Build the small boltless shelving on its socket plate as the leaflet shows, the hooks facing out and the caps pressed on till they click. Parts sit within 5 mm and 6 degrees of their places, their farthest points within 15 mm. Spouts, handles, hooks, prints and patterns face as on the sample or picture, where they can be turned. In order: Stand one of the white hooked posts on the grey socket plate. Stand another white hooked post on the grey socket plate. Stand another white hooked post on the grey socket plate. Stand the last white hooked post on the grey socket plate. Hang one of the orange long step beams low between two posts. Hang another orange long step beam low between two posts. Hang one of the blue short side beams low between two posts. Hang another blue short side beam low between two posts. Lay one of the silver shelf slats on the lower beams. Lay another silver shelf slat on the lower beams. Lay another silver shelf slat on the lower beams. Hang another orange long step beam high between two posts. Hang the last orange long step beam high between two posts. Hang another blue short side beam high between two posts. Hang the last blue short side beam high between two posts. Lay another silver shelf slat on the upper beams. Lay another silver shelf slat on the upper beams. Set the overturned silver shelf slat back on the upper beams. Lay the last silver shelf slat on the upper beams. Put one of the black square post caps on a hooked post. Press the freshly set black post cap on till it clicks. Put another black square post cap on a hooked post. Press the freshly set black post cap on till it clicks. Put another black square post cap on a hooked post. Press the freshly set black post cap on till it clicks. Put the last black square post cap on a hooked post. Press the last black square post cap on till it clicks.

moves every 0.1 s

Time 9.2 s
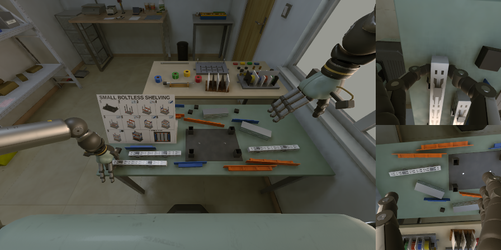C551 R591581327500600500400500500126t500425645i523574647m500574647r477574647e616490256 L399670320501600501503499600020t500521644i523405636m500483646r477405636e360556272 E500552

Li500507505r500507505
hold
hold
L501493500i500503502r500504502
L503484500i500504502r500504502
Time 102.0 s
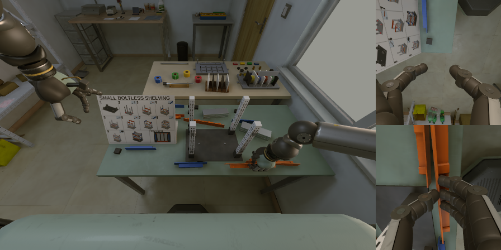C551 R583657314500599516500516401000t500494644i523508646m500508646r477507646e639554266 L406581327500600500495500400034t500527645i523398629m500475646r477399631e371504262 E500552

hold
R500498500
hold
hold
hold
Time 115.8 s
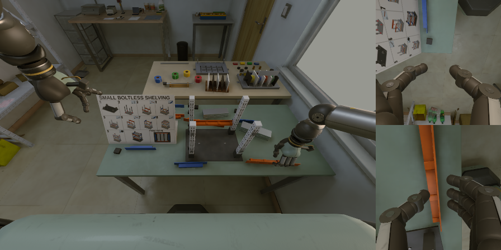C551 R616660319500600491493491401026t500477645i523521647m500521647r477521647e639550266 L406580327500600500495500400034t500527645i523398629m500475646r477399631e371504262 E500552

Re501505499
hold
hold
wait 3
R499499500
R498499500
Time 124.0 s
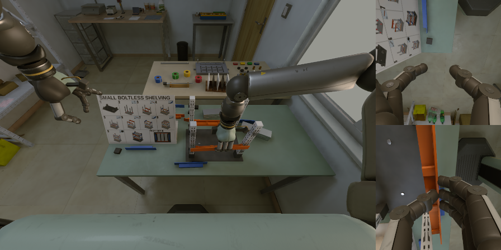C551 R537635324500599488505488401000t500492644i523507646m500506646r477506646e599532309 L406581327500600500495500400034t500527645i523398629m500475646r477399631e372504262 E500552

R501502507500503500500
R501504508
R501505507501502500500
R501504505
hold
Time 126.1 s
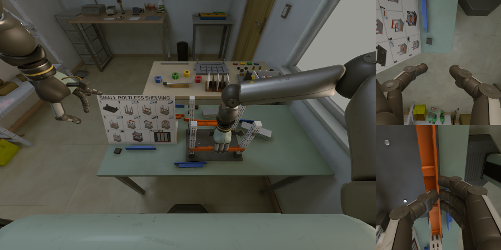C551 R536646328500599488502488401000t500492644i523507646m500506646r477506647e596538313 L406581327500600500495500400034t500527645i523398629m500475646r477399631e372504263 E500552

Rt500531479m500482491r500480490
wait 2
Lt500503501i500501501m500497501r500498498
Lt500515504i500508506m500485504r500505504
Lt500528505i500518513m500473504r500512509
Lt500539501i500524515m500460500r500519512
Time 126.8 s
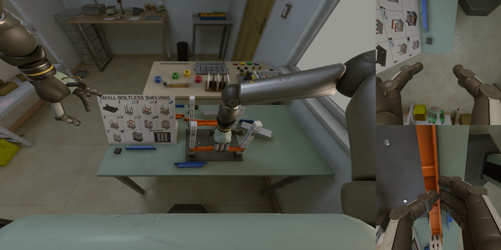C551 R536645328500599488502488401000t500492643i523507646m500506646r477506647e596538313 L406581327500600500495500400057t500538648i523404635m500463650r477406636e372504263 E500552

Lt500536498i500522512m500463497r500516509
Li500514507r500509504
Lt500516496r500501500
hold
Lt500504498
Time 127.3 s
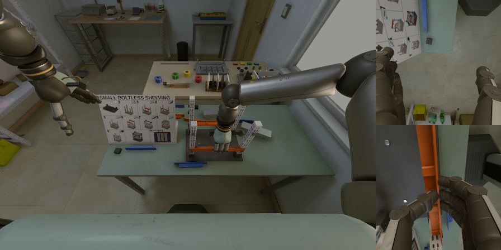C551 R536645328500599488502488401000t500492643i523507646m500506646r477506647e596538313 L406581327500600500495500400126t500573646i523426647m500426647r477426648e372504263 E500552

R500505498t500516491i500491496m500491496r500490495 L502502500t500499499i500504500m500503500r500503498
R501502498t500499500i500499500m500501500r500499500 L503508501501500500500t500494499i500507500m500507500r500507498
R501500498t500499500i500501500r500501500 L506518502503500500500t500491500i500510500m500510500r500510498
Rt500499500m500501500 L510530503504500500500t500490500i500510500m500510500r500507498
Ri500501500r500501500 L513542504505499500500t500491500i500511500m500510499r500507499e491523513
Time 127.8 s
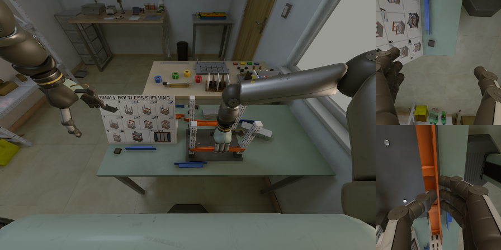C551 R536645328500599487502487401000t500490644i523508646m500508646r477507647e596537312 L409588328500600503495503400112t500566645i523436647m500436647r477436647e370508264 E500552

Ri500501500m500501500r500501500 L516552505507499500500t500492499i500511499m500510499r500509499e491528517
R501497499t500496500i500505500m500505500r500505500 L517555507508499500500t500494500i500511500m500510500r500510500e492532519
R501491499t500492500i500507500m500509500r500509499 L518557507508499500500t500494500i500510500m500510500r500511500e493538522
R500484499t500490500m500507500 L517557507508499500500t500493500i500511500m500511500r500511500e493544522
R500478499t500494501r500505500 L517557506508499500500t500492500i500511500m500511500r500512500e497543522
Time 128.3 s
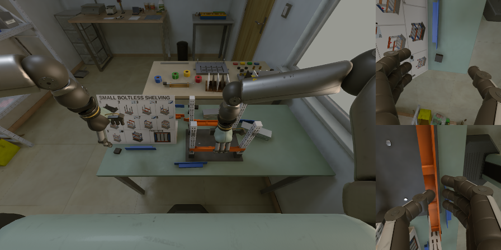C551 R536642327500599488502488401013t500484644i523514646m500515646r477514646e597535311 L417619333499599516497516401088t500557645i523452647m500451647r477450647e366527274 E500552

R501476497t500498500 L517557506508499499500t500491500i500511500m500511500r500512500e501541521
R503476496501500499500t500501500 L517558507508499499500t500491500i500511500m500512500r500512500
R504473493t500501500 L516554507508500500500t500491500i500512500m500512500r500512500e507533520
R505465490501500500500 L515549506507500500500t500491500i500512500m500512500r500512500e508532518
R507463490e510476485 L511539504506499500500t500490500i500512500m500512500r500512500e507528513
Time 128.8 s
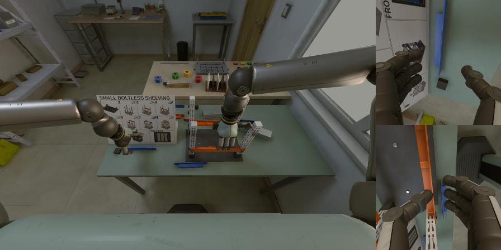C551 R538627325500599489502489401016t500482644i523516646m500516646r477516647e601527307 L426649337500596528499528404060t500545645i523468647m500468647r477467647e368546285 E500552

R510467490501500500500e508472483 L508531503504500500500t500491500i500507500m500511500r500511500e505526508
R515471489501500500500e512477481 L505524501503500500500t500490500i500506500m500506500r500505500e503521504
R521473489501500500500e520485478 L502517500t500489500i500504500m500504500r500504500
R529472488502500500500e524483470 L501510500t500488500
R535468486503500500500e527480462 L500504499i500501500r500501500
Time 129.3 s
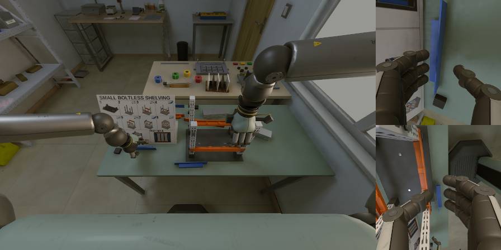C551 R548610319500600492502492400016t500482644i523516646m500516646r477516647e611514294 L428661339499595532500532405036t500532646i523478647m500478647r477477647e370555288 E500552

R534468487503500500500e527485461 Lt500491497i500506498m500505498r500506498
R531473490502500500500e520488466 Lt500498499i500501500m500500499r500501500
R530477497e515489470 Lt500496500m500499500
R532478506501500499500e512495476 Lt500491497i500503499m500503499r500503499
R537477512502500499500e512498477 Lt500500501i500499500m500499500r500499500
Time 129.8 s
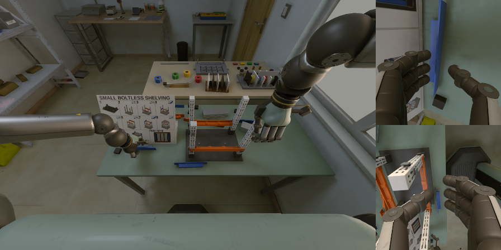C551 R565595317500600496502496400016t500482644i523516646m500516646r477516647e622509275 L428662339499595533499533405026t500524644i523480646m500480646r477480646e370555288 E500552

R545474516e510494475 Lt500499500r500500501
R546474515502500500500e507493478 Lm500498501r500498501
R541476514e503492483 Lt500501501
R532481511502500499500e499491489 Lm500499501
R520488506e497492494
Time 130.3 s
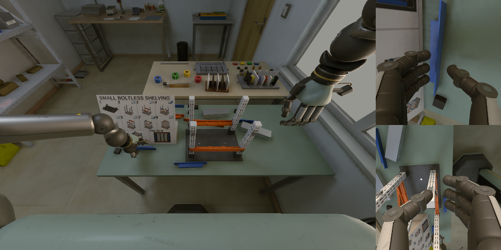C551 R587583325499600500502500400016t500482644i523516646m500516646r477516647e626506263 L428661339499595533499533405027t500523645i523479646m500479646r477479647e369555288 E500552

R510493503e496494498
Re497496501
R501499500
hold
hold
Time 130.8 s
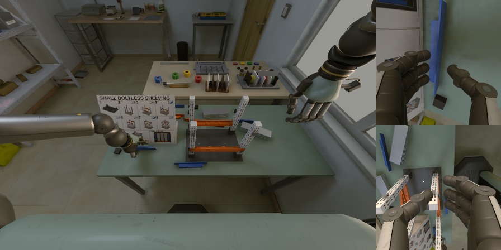C551 R590582327501600500502500400016t500482644i523516646m500516646r477516647e626504262 L428662339499595533499533405027t500523645i523479646m500478647r477479647e370555288 E500552

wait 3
R499499498
hold
hold
R499499499
hold
hold
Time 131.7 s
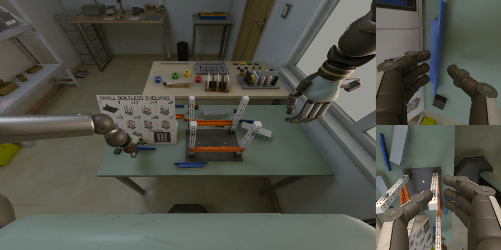C551 R590581326501600500502500400016t500482644i523516646m500516646r477516647e625504262 L428662339499595533499533405027t500523645i523479646m500478647r477479647e370555288 E500552

L501503501t500496500i500503500m500504500r500504500
L501506503500500499500t500494500i500504500m500505500r500505500
L500509503i500504500m500505500r500505500
L500511503t500494500i500504500m500505500r500505500
L500511503t500494500i500504500m500505500r500505500
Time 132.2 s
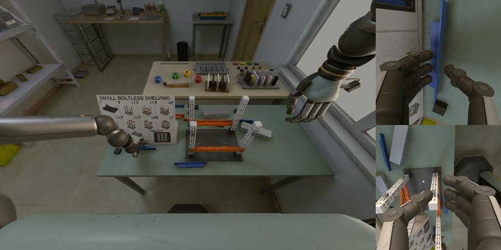C551 R590581326501600500502500400016t500482644i523516646m500516646r477516647e625504262 L429666340500595532500532405017t500518645i523483646m500483647r477484647e371557289 E500552

L499508502t500494500i500504500m500505500r500505500
L500504501t500494500i500504500m500506500r500505500
L500502500t500494500i500504500m500506500r500505500
Lt500494500i500504500m500506500r500505500
Lt500494500i500504500m500506500r500505500
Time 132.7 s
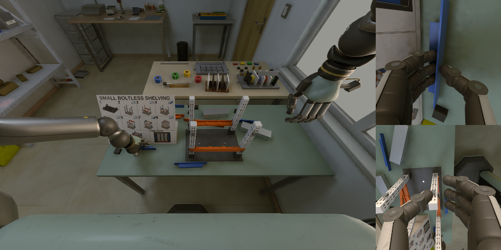C551 R590581326501600500502500400016t500482644i523516646m500516646r477516647e625504262 L428668341500595532500532405002t500510645i523489646m500491647r477491647e371559290 E500552

Lt500500499i500504500r500505499
Lt500500499i500504500m500503499r500501499
Li500505500
Lt500491496i500502499m500505498r500504498
Lt500477489i500508496m500512495r500511496
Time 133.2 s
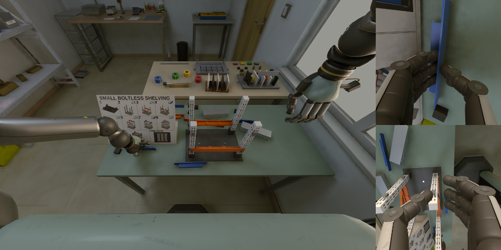C551 R590581326501600500502500400016t500482644i523516646m500516646r477516647e625504262 L428668341500595533500533405000t500511645i523493647m500493647r477493646e371559290 E500552

Lt500466479i500514492m500519491r500518492
L500497499t500465476i500517491m500521489r500520490
L500492500
L500482500m500521489r500520489
L500475499i500518490
